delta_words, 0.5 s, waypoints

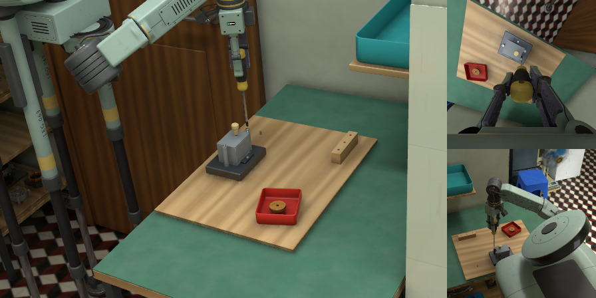R -49 739 1577, 1 100 0, 10 0 99, 31. Base. Camera 1008, -6 52 85, 99 11 0

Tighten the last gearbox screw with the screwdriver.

R left 3 down 4 near 1 tipaway 0 close 31 B500500500
